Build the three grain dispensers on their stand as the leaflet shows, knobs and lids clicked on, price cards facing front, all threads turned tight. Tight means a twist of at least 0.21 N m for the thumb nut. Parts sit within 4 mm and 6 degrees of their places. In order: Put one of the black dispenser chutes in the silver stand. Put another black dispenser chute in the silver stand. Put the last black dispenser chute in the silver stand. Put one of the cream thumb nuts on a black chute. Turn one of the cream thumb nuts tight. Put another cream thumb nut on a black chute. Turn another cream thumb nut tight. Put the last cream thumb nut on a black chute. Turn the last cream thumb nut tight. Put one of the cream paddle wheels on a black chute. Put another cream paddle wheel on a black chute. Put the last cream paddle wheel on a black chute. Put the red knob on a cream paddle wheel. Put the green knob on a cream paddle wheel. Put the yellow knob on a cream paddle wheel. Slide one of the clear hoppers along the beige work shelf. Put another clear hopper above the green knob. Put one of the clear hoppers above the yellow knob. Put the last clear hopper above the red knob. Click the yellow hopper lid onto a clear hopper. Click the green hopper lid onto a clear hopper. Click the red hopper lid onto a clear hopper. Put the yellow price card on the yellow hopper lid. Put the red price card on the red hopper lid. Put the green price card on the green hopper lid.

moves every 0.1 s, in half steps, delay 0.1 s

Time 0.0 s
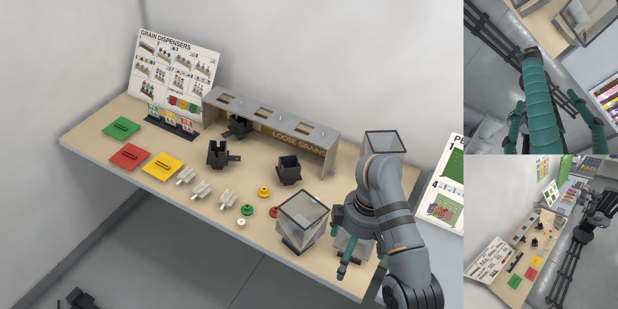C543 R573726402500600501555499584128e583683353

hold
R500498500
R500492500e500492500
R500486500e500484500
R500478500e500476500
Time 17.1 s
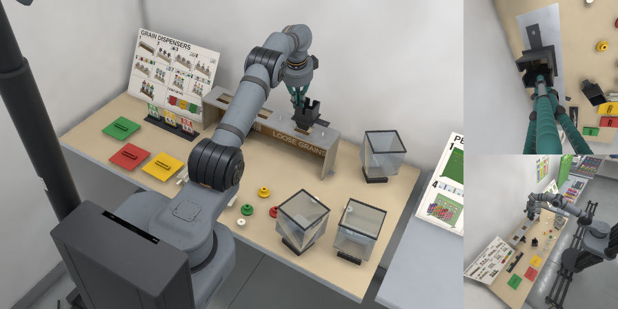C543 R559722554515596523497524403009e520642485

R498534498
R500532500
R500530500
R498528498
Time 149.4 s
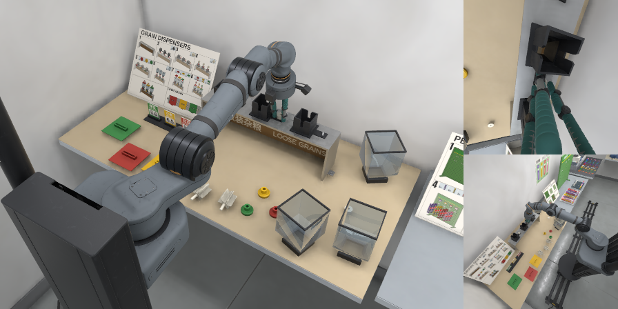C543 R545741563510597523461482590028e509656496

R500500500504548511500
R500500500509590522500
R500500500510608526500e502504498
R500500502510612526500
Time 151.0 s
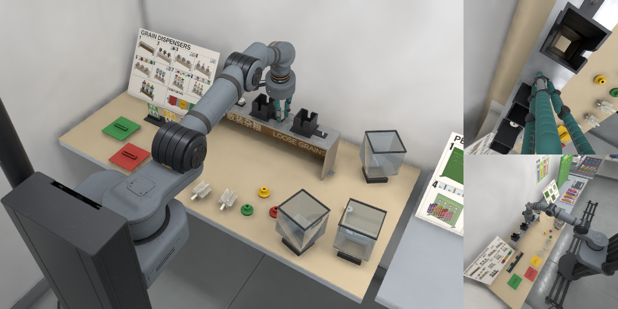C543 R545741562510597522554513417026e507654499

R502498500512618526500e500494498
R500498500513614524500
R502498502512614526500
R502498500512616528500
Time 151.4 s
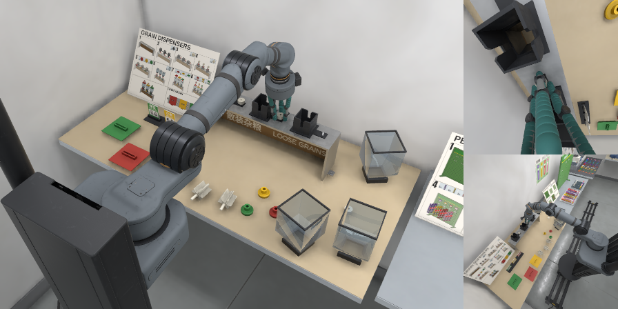C543 R545741563510597523469525408027e506652499

R500500500512620528500
R498500502514618528500
R499498504512616526500
R502500500511608524500
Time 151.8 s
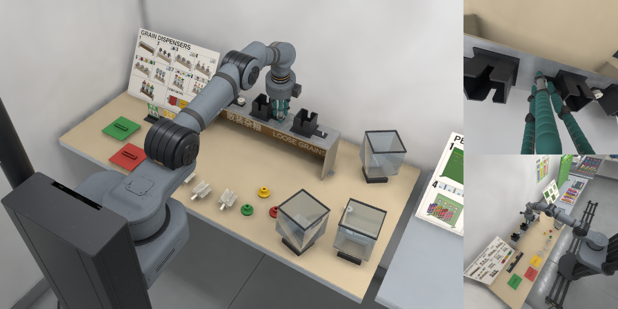C543 R545741562509597523407517467027e505653500

R500500502508566515500
R500498502503528507500
hold
R502498502502502502500
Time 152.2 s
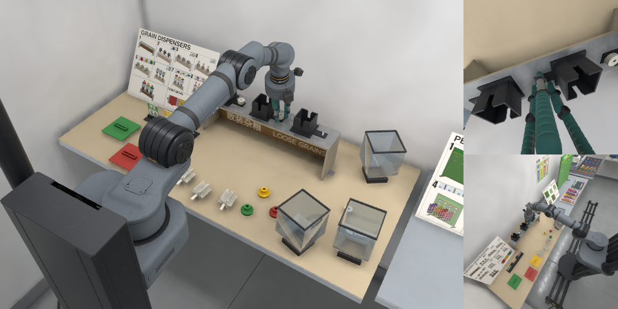C543 R545741562510597522402507517026e503654500

hold
hold
R502498502502500500510
R502498502502500500508
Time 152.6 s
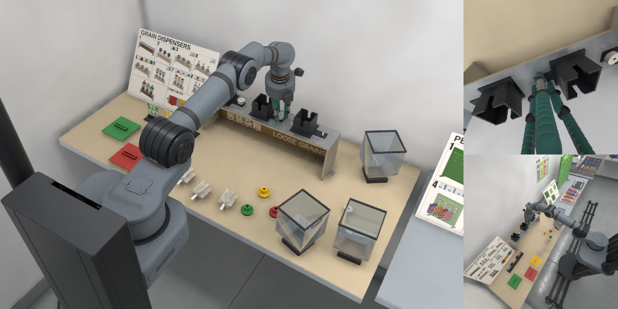C543 R545741562510597522402506518026e503654500

hold
hold
hold
hold
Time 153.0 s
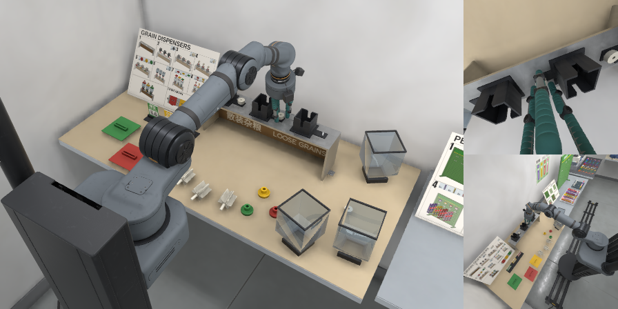C543 R545741563510597523402506518034e503654500

hold
R498500500500492498500
R498500500496454489500
R500500500491414480500
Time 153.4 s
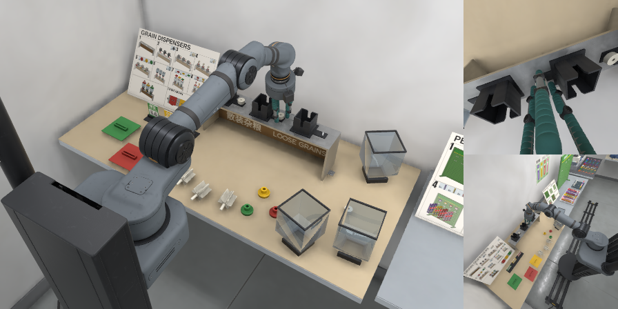C543 R545741563510597523401507511034e503653500

R502500500489394476500
R500500500491398476466
R500500500496438485500
R500500500499478496500
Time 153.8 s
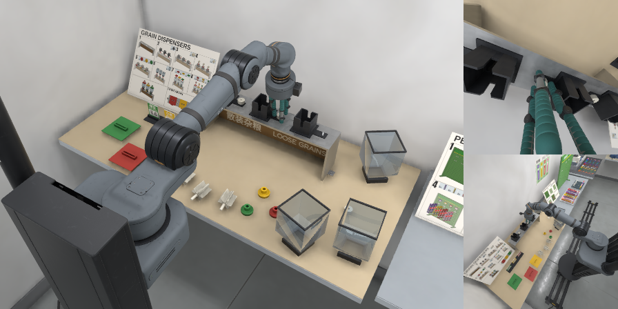C543 R545741562510597523421522443030e505653500

R500498502
hold
hold
R498498502502508500500
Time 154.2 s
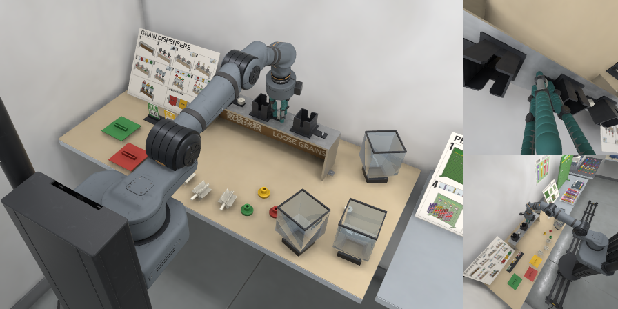C543 R545741562509597523423522440026e505653499

R498498502505544509500
R498498502509584520500
R499498504511604524500
R500500500509600522500
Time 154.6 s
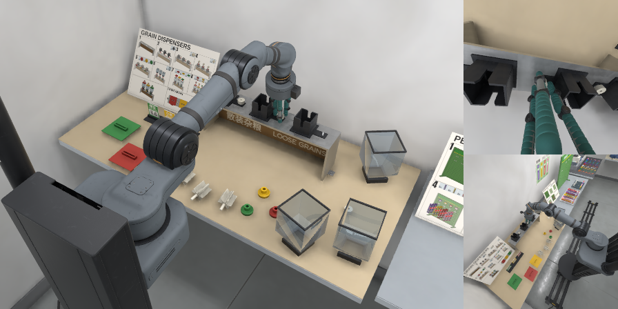C543 R545741563510597523404515475027e505653500

R498500500506564515500
R498500502503526507500
R500498502503510505500
hold
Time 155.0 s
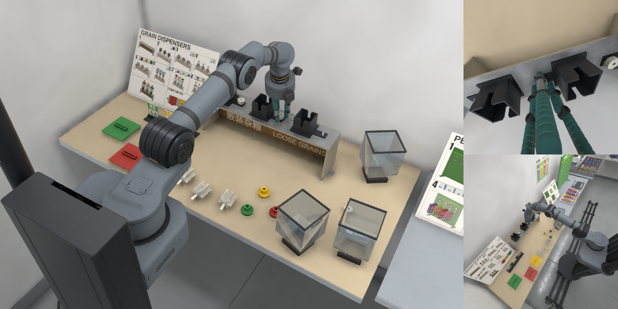C543 R545741562510597522401508512026e503654500

hold
R500498502502502500510
R500498502502502500508
R500500502
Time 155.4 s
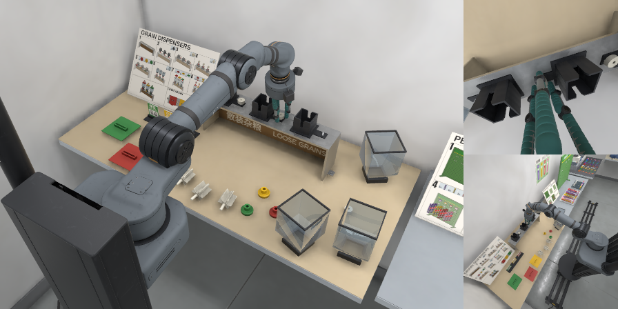C543 R545741562511597523401508513031e503653500

hold
hold
hold
R498464490
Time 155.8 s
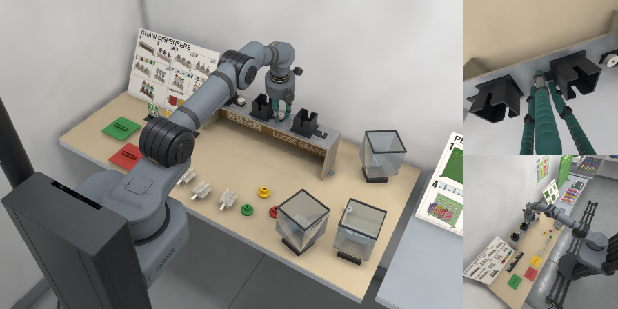C543 R545741563510597523401507513034e503653500

R492430483500498502512
R489422480497488504500
R487438478491476505500
R479462465487464504500
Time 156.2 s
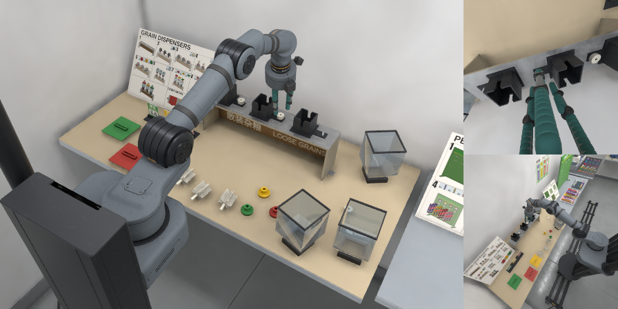C543 R543727559508597523400506507043e502644498

R468486447485454506500
R470508433483446506500
R483528427481444505500
R501550427479440503500
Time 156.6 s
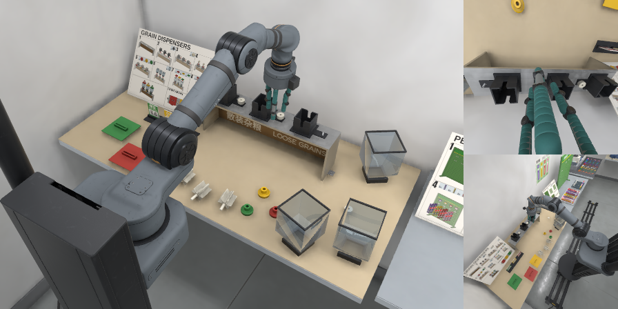C543 R538726547499599513404502471046e503637494

R519566430478434501500
R530572436478432497500
R535572441481434493500
R537572443481434491500
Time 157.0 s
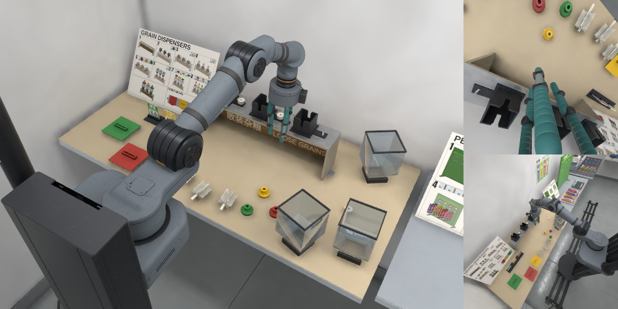C543 R542740533498600495429495429046e508643494

R540572445481434489500
R542572448484434485500
R544572448487434482500
R540566449489438482500
